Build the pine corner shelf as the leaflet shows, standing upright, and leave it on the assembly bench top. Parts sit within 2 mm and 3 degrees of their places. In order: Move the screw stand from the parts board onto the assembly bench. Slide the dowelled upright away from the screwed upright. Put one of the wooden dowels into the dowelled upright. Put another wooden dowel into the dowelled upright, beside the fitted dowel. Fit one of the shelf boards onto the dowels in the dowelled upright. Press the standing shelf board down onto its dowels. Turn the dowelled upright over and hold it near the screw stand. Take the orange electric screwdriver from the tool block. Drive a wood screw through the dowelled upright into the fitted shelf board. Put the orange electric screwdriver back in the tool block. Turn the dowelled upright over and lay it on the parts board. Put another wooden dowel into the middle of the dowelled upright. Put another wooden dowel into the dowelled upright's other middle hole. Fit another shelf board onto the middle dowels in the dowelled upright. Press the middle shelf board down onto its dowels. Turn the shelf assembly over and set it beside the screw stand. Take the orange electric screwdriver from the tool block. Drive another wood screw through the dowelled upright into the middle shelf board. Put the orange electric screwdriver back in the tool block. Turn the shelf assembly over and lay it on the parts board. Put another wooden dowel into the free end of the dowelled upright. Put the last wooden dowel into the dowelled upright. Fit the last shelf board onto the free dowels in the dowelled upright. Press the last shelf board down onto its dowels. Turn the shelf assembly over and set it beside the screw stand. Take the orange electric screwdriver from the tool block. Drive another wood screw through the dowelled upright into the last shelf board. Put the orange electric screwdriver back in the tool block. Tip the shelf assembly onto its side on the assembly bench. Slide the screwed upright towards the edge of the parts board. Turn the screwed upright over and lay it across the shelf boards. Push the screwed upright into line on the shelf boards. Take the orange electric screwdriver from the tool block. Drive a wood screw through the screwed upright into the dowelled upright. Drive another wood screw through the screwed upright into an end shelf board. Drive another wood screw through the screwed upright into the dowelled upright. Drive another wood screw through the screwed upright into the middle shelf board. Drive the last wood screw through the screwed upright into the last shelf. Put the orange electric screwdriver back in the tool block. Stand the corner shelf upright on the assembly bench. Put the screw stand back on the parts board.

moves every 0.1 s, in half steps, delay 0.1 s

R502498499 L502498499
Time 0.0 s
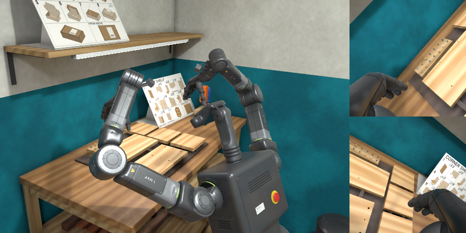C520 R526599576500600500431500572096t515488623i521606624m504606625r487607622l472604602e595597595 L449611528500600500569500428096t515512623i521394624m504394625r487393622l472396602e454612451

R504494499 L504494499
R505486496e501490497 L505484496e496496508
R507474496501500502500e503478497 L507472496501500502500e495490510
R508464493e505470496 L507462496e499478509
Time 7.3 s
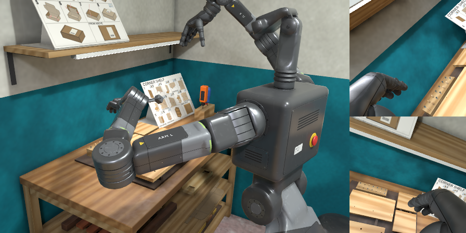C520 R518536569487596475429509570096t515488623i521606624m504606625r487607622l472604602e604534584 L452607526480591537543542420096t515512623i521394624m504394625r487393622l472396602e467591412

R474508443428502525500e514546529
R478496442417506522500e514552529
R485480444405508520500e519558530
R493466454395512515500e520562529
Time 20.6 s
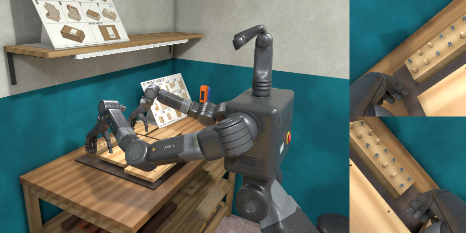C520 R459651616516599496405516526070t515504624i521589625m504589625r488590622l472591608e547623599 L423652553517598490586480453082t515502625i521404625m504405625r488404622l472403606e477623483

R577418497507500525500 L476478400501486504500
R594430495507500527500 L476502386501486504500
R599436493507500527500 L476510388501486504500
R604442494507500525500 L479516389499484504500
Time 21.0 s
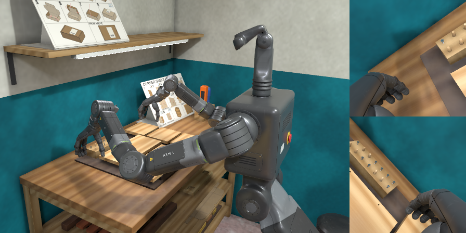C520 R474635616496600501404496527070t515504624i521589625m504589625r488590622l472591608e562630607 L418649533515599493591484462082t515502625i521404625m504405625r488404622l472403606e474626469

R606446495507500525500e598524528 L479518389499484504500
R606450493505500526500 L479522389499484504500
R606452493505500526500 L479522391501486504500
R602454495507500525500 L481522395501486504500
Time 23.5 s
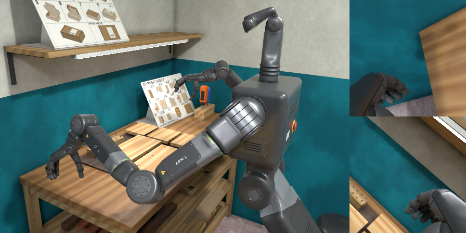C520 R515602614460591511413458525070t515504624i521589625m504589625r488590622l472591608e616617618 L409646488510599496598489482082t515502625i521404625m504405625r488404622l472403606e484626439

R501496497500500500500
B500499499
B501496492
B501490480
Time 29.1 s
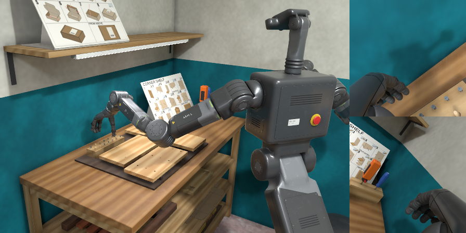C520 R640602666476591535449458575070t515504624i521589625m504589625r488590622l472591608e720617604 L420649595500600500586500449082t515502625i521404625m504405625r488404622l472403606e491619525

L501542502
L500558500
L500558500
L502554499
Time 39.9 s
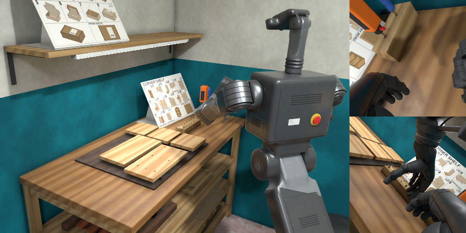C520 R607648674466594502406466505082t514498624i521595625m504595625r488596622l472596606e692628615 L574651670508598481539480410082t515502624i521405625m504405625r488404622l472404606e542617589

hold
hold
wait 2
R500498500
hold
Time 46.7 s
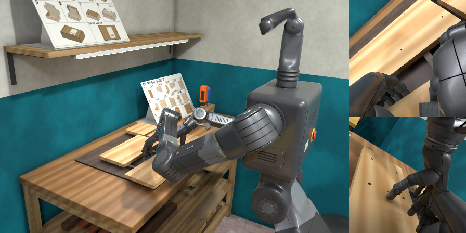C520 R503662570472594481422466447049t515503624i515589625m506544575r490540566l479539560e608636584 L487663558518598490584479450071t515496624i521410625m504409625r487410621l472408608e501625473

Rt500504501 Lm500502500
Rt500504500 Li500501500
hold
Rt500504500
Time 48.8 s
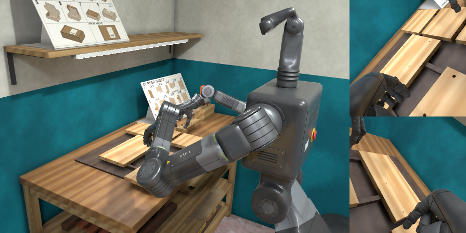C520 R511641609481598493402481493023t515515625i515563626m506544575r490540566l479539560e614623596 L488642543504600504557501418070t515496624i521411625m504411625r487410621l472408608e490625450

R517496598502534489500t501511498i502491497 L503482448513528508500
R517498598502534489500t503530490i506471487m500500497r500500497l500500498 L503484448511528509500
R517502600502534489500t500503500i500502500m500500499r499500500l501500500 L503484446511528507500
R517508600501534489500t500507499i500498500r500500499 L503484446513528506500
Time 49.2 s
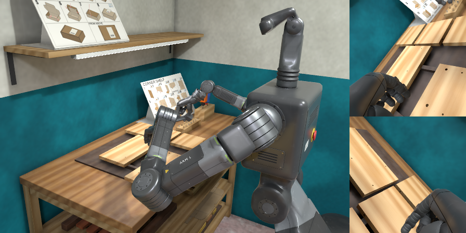C520 R515641631489599498402489517000t516537621i518547620m506544573r490540565l478539559e613618599 L488639533500599512539511409070t515496624i521411625m504411625r487410621l472408608e489625434

R514516597501534489500t500500501i499505502m500500497r500500497l501500497 L503486448513528506500
R513526588502534489500t499496502i498509503m500500501r500500501l500500501 L504486450513526506500
R511536576503530490500i498510503l500500501 L502486455511524507500
R509542556502524493500m500500502r500500502 L502486461508520506500
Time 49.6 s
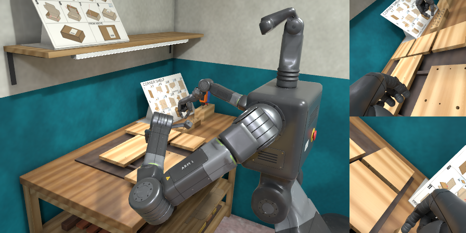C520 R518646651496600499409497541002t515534623i516558625m506544572r490540564l479539558e607614600 L489636523498598521519521404070t515496624i521411625m504411625r487410621l472408608e489622418

R503544528502516495500m500500501r500500501 L502486470508516504500
R501538508503510497500 L502490480505512502500
Ri500501500 L501496489
hold
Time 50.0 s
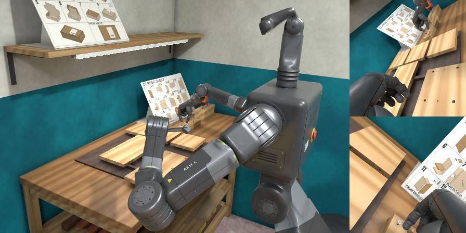C520 R519654657499600500414499551007t515531625i515562626m506544574r490540566l479539559e603614600 L489634518497596526508526404070t515496624i521411625m504411625r487410621l472408608e490619408

hold
R501498497
hold
R501500497
R499514498
R499530498497498499500
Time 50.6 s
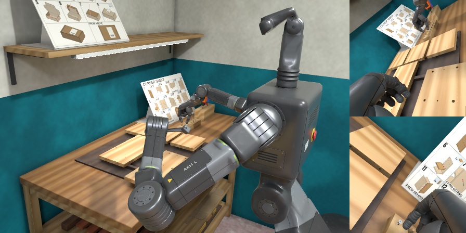C520 R519654657499600501414499550008t515530625i515563626m506544574r490540566l479539559e603615599 L489634518498597526508526404070t515496624i521411625m504411625r487410621l472408608e490619408

R499534498
R499526498
R501516497
hold
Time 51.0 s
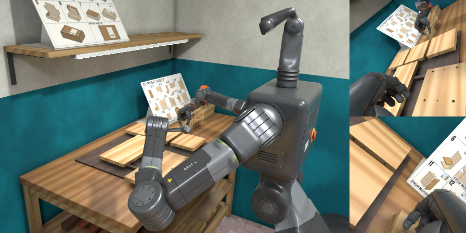C520 R519661657500600499413501550008t515530625i515563626m506544574r490540566l479539559e601616598 L489634518498597526508526404070t515496624i521411625m504411625r487410621l472408608e490619408

hold
hold
hold
Rt500505500i500496500
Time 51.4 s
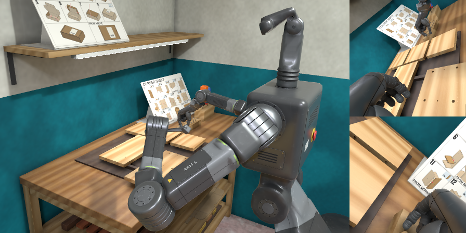C520 R519662657500600499413500550008t515530625i515563626m506544574r490540566l479539559e601617598 L489634518498597526508526404070t515496624i521411625m504411625r487410621l472408608e490619408

Rt500506500i500495500
Rt500506500i500494500
Rt500506500i501494500
Rt500506500i501494500
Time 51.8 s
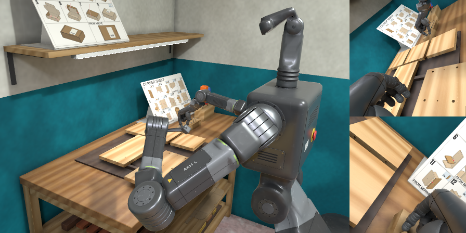C520 R519662657500600499413500550001t515536625i516558626m506544574r490540566l479539559e601617598 L489634518498597526508526404070t515496624i521411625m504411625r487410621l472408608e490619408

Rt500502499i500497499
Rt501506497i501493497m500500499r500500499l500500499
Rt501510496i502490496m500500497r500500497l500500497
Rt502512496i502488496l501500497
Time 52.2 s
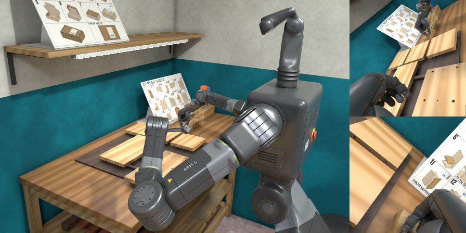C520 R519662657500600499413500550000t515537625i516556626m506544574r490540566l479539559e601617598 L489634518498597526508526404070t515496624i521411625m504411625r487410621l472408608e490619408

Ri502489496m500500497r500500497
Rm500500497r500500497l501501498
Rm500500497l501500498
Rt501512496m500500497r500500497l500500498
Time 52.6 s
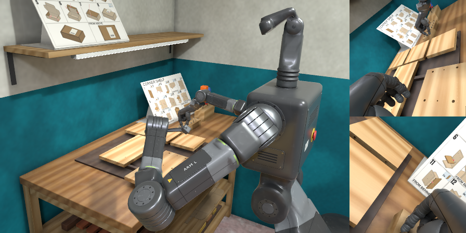C520 R519662657500600499413500550000t515538624i516555626m506544570r490540562l479539556e601617598 L489634518498597526508526404070t515496624i521411625m504411625r487410621l472408608e490619408

Rm500500497r500500497l500500498
R501492497
R501468497t502512496m500500497r500501497l500501498
R499442492500496500500
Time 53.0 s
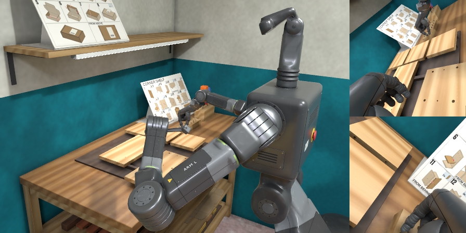C520 R519662657500600499413500550000t515538624i517555625m506544567r490540559l479540554e601617598 L489634518498597526508526404070t515496624i521411625m504411625r487410621l472408608e490619408

R493428468500484500500t502508497i501492497m500500497l500501498
R488430441500472500500t501505499i500495499m500501499r500502500l500501499
R482444415500466500500m500500501l500500501
R477458402500466500500t501506498i501494498
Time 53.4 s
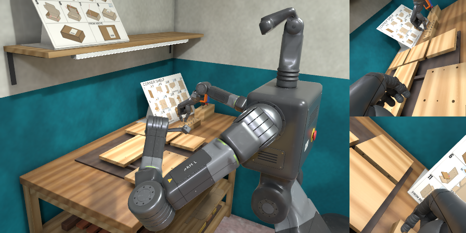C520 R518649651500600500408500540000t515538624i516556626m506544564r490541557l478541551e603614600 L489634518498597526508526404070t515496624i521411625m504411625r487410621l472408608e490619408

R477470396500466500500t501508498i501492497m500500501
R476476392500464500500t502509497i502491497m500500499l500501499
R475484390500464500500t502510497i502490497r499501499e499506496
R475488390498464501500t502511496i502489496m500500498
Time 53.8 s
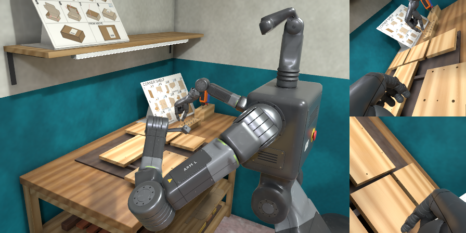C520 R513642630500600501401500516000t515538624i516556626m507544565r490542558l478541553e605616599 L489634518498597526508526404070t515496624i521411625m504411625r487410621l472408608e490619408

R476490392498466501500t502512496r500501499
R478496391498466501500r500500499
R476500392500464500500t501510497i501491497m500501499
R476504392500464500500t501506498i500494498
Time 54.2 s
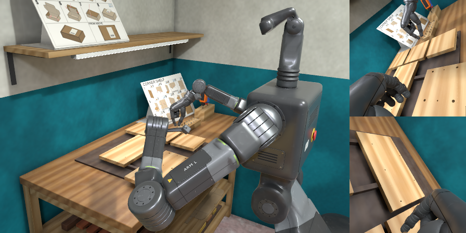C520 R507641607500600500400500491000t515538624i517555626m507545563r490543557l478542552e603618597 L489634518498597526508526404070t515496624i521411625m504411625r487410621l472408608e490619408

R476510392500466500500t501505498i500495498m500500501r500499501l501499501
R478518398500466500500m500499503r500499502
R479530408498468501500l501499502
R484540423498472501500t501505499r500500502
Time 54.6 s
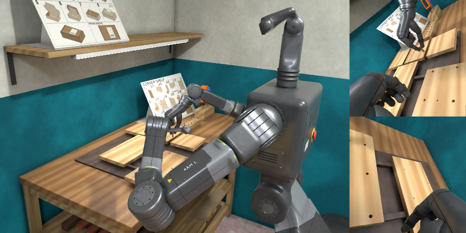C520 R502643585500600501406500466000t515538624i516556626m507545564r490542557l478541552e596621594 L489634518498597526508526404070t515496624i521411625m504411625r487410621l472408608e490619408

R491546450500478500500
R497542478500486500500
R500526494
hold
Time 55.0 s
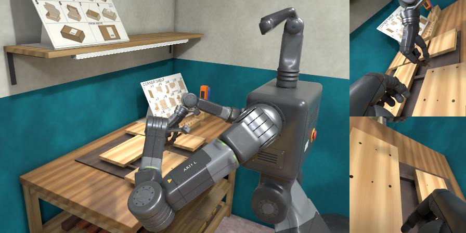C520 R499652574500600501413500451000t515537624i516556626m507544566r490542559l479541554e593626589 L489634518498597526508526404070t515496624i521411625m504411625r487410621l472408608e490619408

hold
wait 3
R503496501
hold
hold
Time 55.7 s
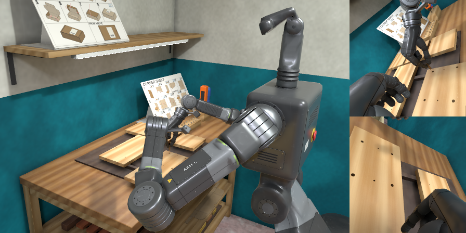C520 R499654573500600500413500450000t515537624i516556626m507544566r490542559l479541554e593626589 L489634518498597526508526404070t515496624i521411625m504411625r487410621l472408608e490619408

R502498499
hold
R502500499
R503510497498500501500
R503520497496500501500
R503526497
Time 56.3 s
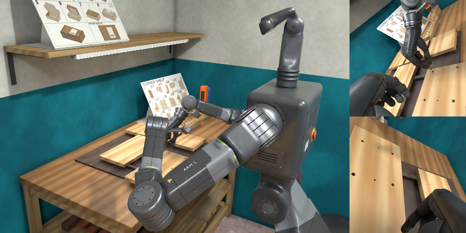C520 R499655573500600499413499450000t515537624i516556626m507544566r490542559l479541554e593626589 L489634518498597526508526404070t515496624i521411625m504411625r487410621l472408608e490619408

R501522497498500501500
R501512497
Rt501506498m500500501
Rt500507498i501494498
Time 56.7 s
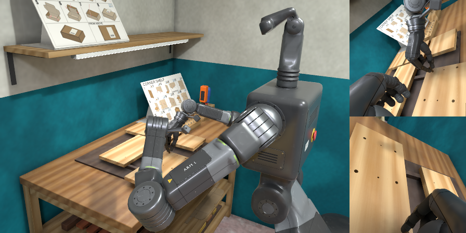C520 R499659573499600498413498450000t516538624i516555625m507544566r490542559l479541554e594628588 L489634518498597526508526404070t515496624i521411625m504411625r487410621l472408608e490619408

Rt500508497i501492497m500500499r500500499l500500499
Rt500506498i501494498
Rt500502500i500499500m500500499
Rt500499500i500501500m500500501r500500501l500500501
Rt500498500i500502500m500500501r500500501
Rt500498500i500502500
Rt500497500i500503500
Rt500495500i499506500m500500502r500500501l501500501
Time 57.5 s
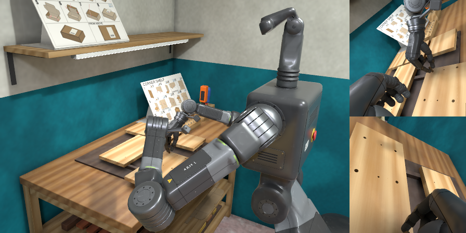C520 R499659573500600498413499450000t516536624i516557625m507544566r490542559l478541554e594628588 L489634518498597526508526404070t515496624i521411625m504411625r487410621l472408608e490619408

Rr500500502l501499503
R502498499m500501503r500500503l501498503
Rm500500502l500498503
Rm500500502r500500502l500500502
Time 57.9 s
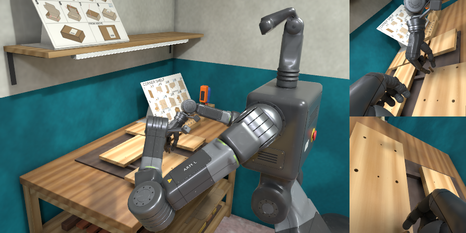C520 R499659573499600498413499450007t516531624i515563625m507545568r490542561l479539556e594628588 L489634518498597526508526404070t515496624i521411625m504411625r487410621l472408608e490619408

Rm499500502r500500502l500500502
Rt499499500m499500502
Rm500500502
Rm500500502r500499501l500500501
R502492499
R503470501500502500500m500500502r500499501
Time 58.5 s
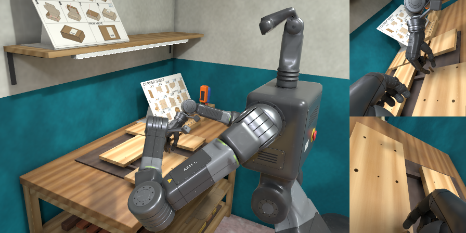C520 R499659573500600498413499450008t515530624i515564625m506544572r490541565l478539559e594628588 L489634518498597526508526404070t515496624i521411625m504411625r487410621l472408608e490619408

R503446509500506500500m500499501r500499501
R509434533500516500500m500499501
R518438559500524500500
R523450581500528500500
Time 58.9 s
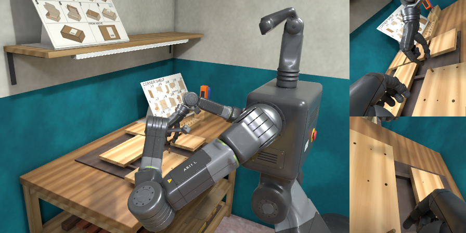C520 R500649578499600498410499457008t515530624i515564625m506544574r490540566l478539560e594625590 L489634518498597526508526404070t515496624i521411625m504411625r487410621l472408608e490619408

R525464593500530500500
R527474598500532500500
R528480600502532499500
R529484602502532499500
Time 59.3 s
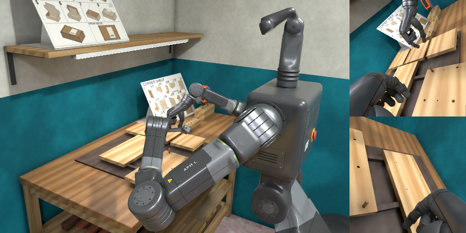C520 R506642597499600498402499478008t515530624i515564625m506544574r490540566l478539560e600620595 L489634518498597526508526404070t515496624i521411625m504411625r487410621l472408608e490619408

R529488602502532499500
R528492600502530499500
R527494598500530500500
R528496600500532500500
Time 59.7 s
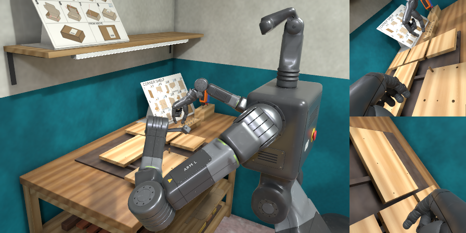C520 R511640619499600499400499501008t515530624i515564625m506544574r490540566l478539560e605616599 L489634518498597526508526404070t515496624i521411625m504411625r487410621l472408608e490619408

R526500601502532499500
R526506601502532499500
R528510600502530499500
R528514600502530499500
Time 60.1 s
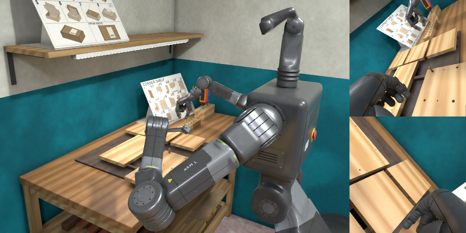C520 R517641641500600499403500524008t515530624i515564625m506544574r490540566l478539560e606613601 L489634518498597526508526404070t515496624i521411625m504411625r487410621l472408608e490619408

R525522593502530499500
R522532583502530499500
R518542564502526499500
R511546538502518499500
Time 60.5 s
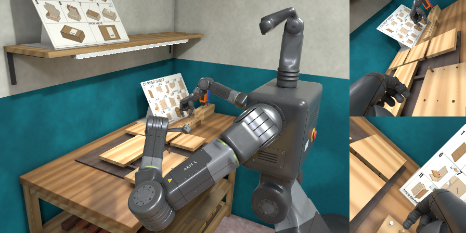C520 R522647660500600499410500544008t515530624i515564625m506544574r490540566l478539560e603610601 L489634518498597526508526404070t515496624i521411625m504411625r487410621l472408608e490619408

R505542515502510499500
R501524502
hold
hold
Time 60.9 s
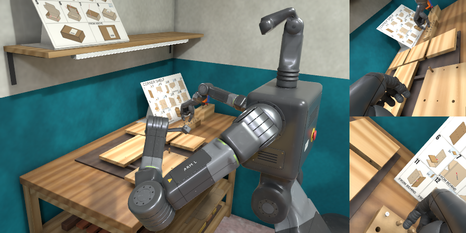C520 R523654664500600499413500550008t515530624i515564625m506544574r490540566l478539560e601612600 L489634518498597526508526404070t515496624i521411625m504411625r487410621l472408608e490619408

R501496496
hold
R501500497
R501516497
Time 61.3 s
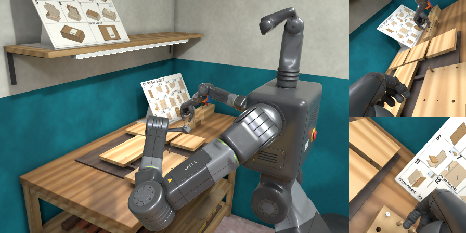C520 R523654664500600500413500550008t515530624i515564625m506544574r490540566l478539560e601612600 L489634518498597526508526404070t515496624i521411625m504411625r487410621l472408608e490619408

R501530496
R501534496503500501500
R501526496
R503514497
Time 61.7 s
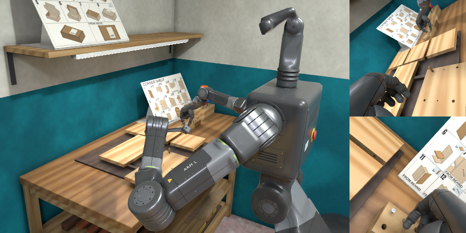C520 R523661663500600500413500550008t515530624i515564625m506544574r490540566l478539560e601614599 L489634518498597526508526404070t515496624i521411625m504411625r487410621l472408608e490619408

R501502497500502500500
hold
R501496497500500500500
hold
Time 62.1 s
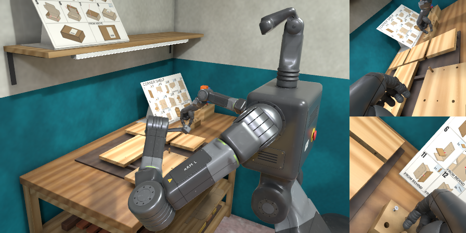C520 R523662663500600500414500550008t515530624i515563625m506544574r490540566l478539560e601615599 L489634518498597526508526404070t515496624i521411625m504411625r487410621l472408608e490619408

hold
Rt500501500i500499500
Rt500505500i500495500
hold
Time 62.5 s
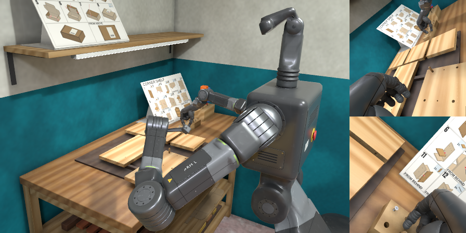C520 R523662663500600500413500550007t515531624i515563625m506544574r490540566l478539560e601615599 L489634518498597526508526404070t515496624i521411625m504411625r487410621l472408608e490619408

Rt500505500i500495500
Rt500504500i501494500
Rt500504500i501495500
Rt500505500i501495500
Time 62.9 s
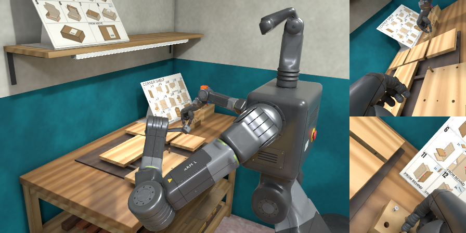C520 R523662663500600500413500550000t515536625i516557626m506544574r490540566l478539560e601615599 L489634518498597526508526404070t515496624i521411625m504411625r487410621l472408608e490619408

Rt500503499i500496499
Rt501507497i501491496m500500498r500500499l501501498
Rt501511496i502487495m500500497r500500497
Rm500500497l501501497
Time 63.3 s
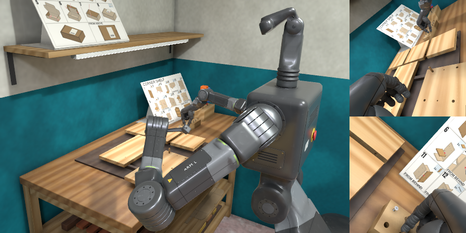C520 R523662663500600500413500550000t515537624i516556626m506544573r490540565l479539559e601615599 L489634518498597526508526404070t515496624i521411625m504411625r487410621l472408608e490619408

Ri502489496m500500497r500500497
Rm500500497r500500497l500500498
Rt502511496m500500497r500500497l500500498
Rm500500497r500500497l500500498
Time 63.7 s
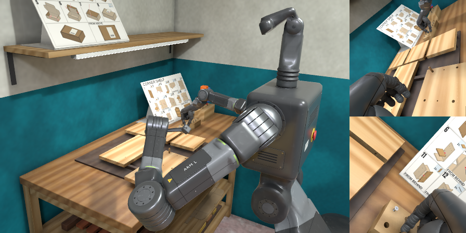C520 R523662663500600500413500550000t515538624i516555626m506544569r490540561l479540556e601615599 L489634518498597526508526404070t515496624i521411625m504411625r487410621l472408608e490619408

hold
Rm500500497r500501497l500501498
hold
R499496496
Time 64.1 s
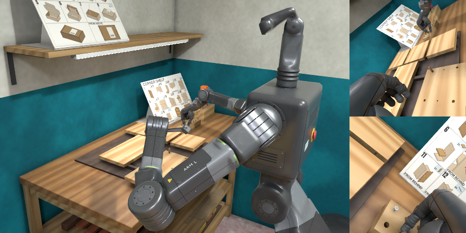C520 R523662663500600500413500550000t515538624i516555626m506544566r490541558l479540553e601615599 L489634518498597526508526404070t515496624i521411625m504411625r487410621l472408608e490619408

Rm500501498r499501498l500501498
hold
hold
Rm500500499r500502499
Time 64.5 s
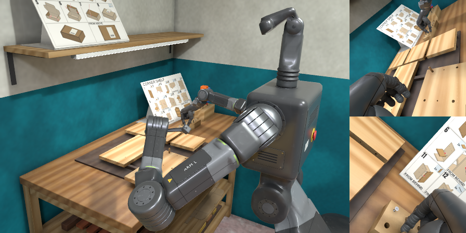C520 R523662663500600500414500550000t515538624i516555626m506545564r490542556l478542551e601615599 L489634518498597526508526404070t515496624i521411625m504411625r487410621l472408608e490619408

R501490497
R501466497500498500500
R501440489500496500500
R500430462500486500500
